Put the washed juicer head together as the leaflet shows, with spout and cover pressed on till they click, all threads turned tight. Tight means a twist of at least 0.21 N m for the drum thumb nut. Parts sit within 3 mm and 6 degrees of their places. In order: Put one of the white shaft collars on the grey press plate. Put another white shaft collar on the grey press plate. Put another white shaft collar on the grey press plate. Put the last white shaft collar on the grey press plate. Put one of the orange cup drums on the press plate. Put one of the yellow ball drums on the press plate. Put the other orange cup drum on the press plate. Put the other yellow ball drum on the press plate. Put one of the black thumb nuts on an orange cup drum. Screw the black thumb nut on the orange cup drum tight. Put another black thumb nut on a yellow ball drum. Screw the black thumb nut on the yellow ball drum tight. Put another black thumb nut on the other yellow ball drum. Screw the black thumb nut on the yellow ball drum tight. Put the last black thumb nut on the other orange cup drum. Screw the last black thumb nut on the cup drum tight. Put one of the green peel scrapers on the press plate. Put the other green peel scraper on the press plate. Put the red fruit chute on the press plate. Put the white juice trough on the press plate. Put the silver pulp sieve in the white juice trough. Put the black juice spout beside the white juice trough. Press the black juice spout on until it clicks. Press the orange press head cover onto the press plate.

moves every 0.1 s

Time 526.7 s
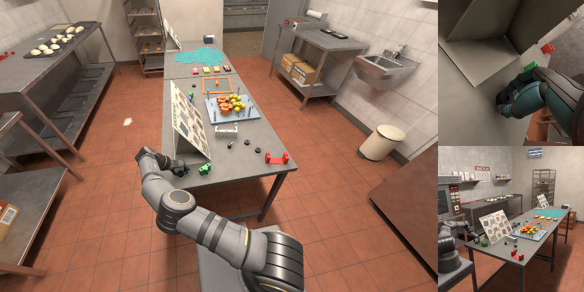C547 R453676368500600500593500537027t513519605i518558605m503558605e473608293 E488547

Rt501503499i500499500m500500499
Rt501508498i500497499m500500499
Rt501511498i500495499
R501498500m500498500
R501486501i500494499m500497500
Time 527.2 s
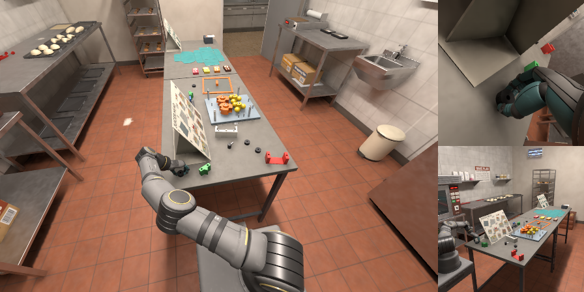C547 R453676368500600500593500537025t513521604i518559605m503558605e473608293 E488547

R502472501500499500500t500506499i500495499
R506453501500496500500
R510440502500492500500e500464481
R514430502500489500500m500498499e502458478
R516428503499486500500
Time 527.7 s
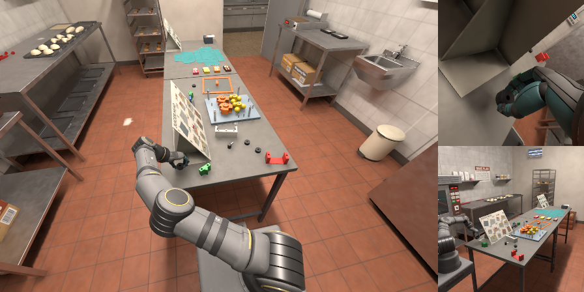C547 R455659368500600500590500543025t513521604i518558605m503558605e473598288 E488547

R519432503499483500500t500508499i499494499
R523441504500481500500t501509498i499493498m500497499
R526460504500478500500t501510498
R528477504500476500500
R529493504500475499500
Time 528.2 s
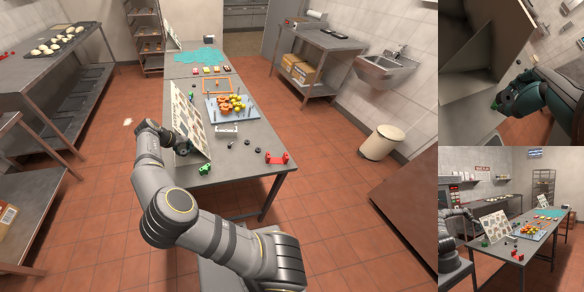C547 R463638370499600500576501565024t513521605i518558605m503557605e478581280 E488547

R530501505500474499500
R530506505500474500500
R530508505500474500500
R530509505500474500500
R530509505500474500500
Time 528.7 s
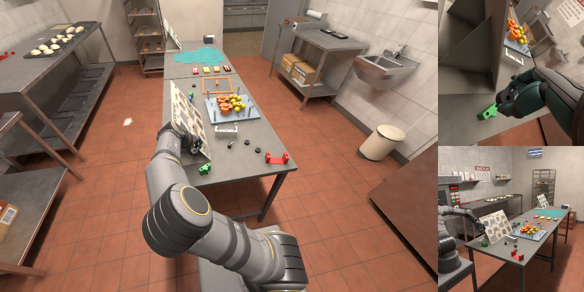C547 R475640371500600500549500587024t513521605i518558605m503557605e485570275 E488547

R530508505500474500500
R530508505500474500500
R530508505500474500500
R530508506500474500500
R530508506500474500500
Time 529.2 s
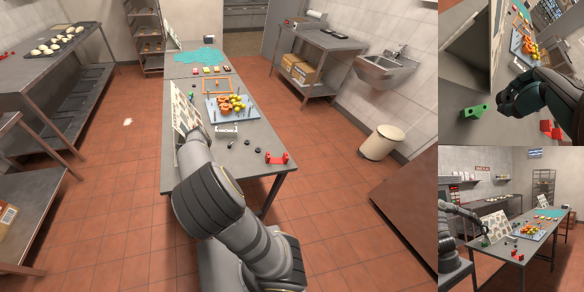C547 R486643373500600499515501599024t513521605i518558605m503557605e499560279 E488547

R529508506500474501500
R529507505500474501500
R529506505501474501500
R530505506501473500500e551492520
R531505506501473500500e547496519
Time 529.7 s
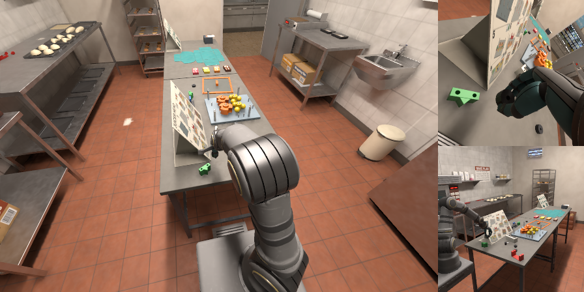C547 R497647375500600499480501598024t513521605i518558605m503557605e518554288 E488547

R531505507501473500500
R530505506501474500500
R528505506501475501500
R524505506501478501500
R517503504501484501500
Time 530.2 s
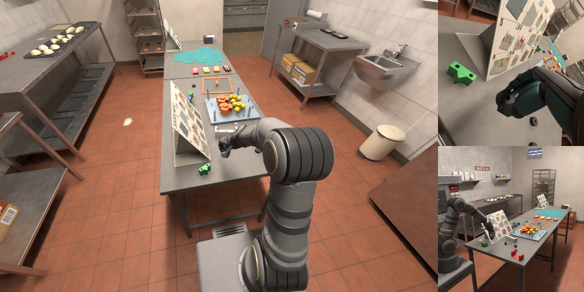C547 R508650377500600500449500586024t513521605i518558605m503557605e532555295 E488547

R510502503
hold
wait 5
R500500500
hold
hold
